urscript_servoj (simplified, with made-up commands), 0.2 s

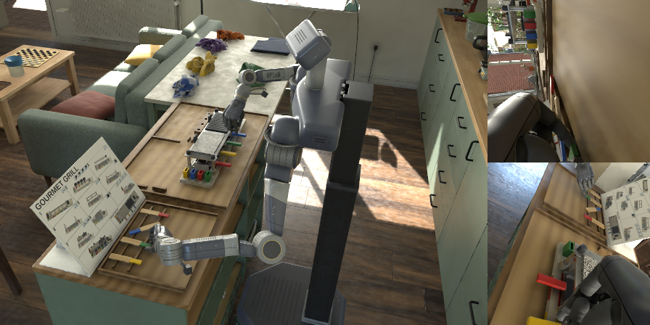R joints 82 85 -91 114 112 -65 -49, 361 -222 161, 0 0 -100, 26 96 0, 0, tips 21 44 80, 18 45 123, 6 43 75, -10 40 66, -23 39 59. L joints 86 38 -65 72 94 -77 -144, 491 387 25, 77 -6 -64, 5 100 -4, 4, tips 15 -33 124, 16 -59 125, 6 -44 68, -10 -40 60, -21 -40 54. Torso joints 608. Base. Camera -85 1356 1154, 20 -79 -58, -96 -27 3
right: servoj([1.4381, 1.4880, -1.5968, 1.9908, 1.9549, -1.1266, -0.8577])
right: rq_move(255)
right: set_thumb([0.021, 0.044, 0.080])
right: set_index([0.018, 0.045, 0.123])
right: set_middle([0.006, 0.043, 0.075])
right: set_ring([-0.010, 0.040, 0.066])
right: set_little([-0.023, 0.039, 0.059])
left: servoj([1.5050, 0.6587, -1.1261, 1.2602, 1.6345, -1.3482, -2.5057])
left: rq_move(246)
left: set_thumb([0.015, -0.033, 0.124])
left: set_index([0.016, -0.059, 0.125])
left: set_middle([0.006, -0.044, 0.068])
left: set_ring([-0.010, -0.040, 0.060])
left: set_little([-0.021, -0.040, 0.054])
set_torso([0.608])
set_base([0.000, 0.000, 0.0000])

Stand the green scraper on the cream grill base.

right: set_thumb([0.022, 0.044, 0.080])
right: set_index([0.017, 0.048, 0.124])
right: set_ring([-0.010, 0.040, 0.067])
left: servoj([1.5118, 0.6770, -1.1280, 1.2975, 1.6426, -1.3561, -2.4591])
left: rq_move(255)
left: set_thumb([0.016, -0.044, 0.121])
left: set_index([0.018, -0.049, 0.122])
left: set_middle([0.006, -0.044, 0.066])
left: set_ring([-0.010, -0.041, 0.057])
left: set_little([-0.021, -0.040, 0.053])
set_base([0.000, 0.000, 0.0001])
